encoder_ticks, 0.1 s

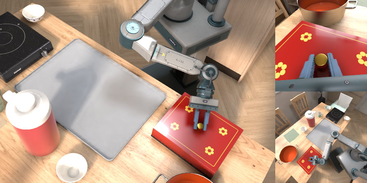R joints -15 96 78 115 -155 77 -89, 332 558 91, 51 62 -59, 77 -64 0, 27. Torso joints 523. Camera 917 879 1153, -35 -46 -82, -85 53 7
1880,3135,2940,3353,288,2927,1036,27,523

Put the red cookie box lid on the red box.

1879,3136,2938,3352,287,2926,1037,55,523
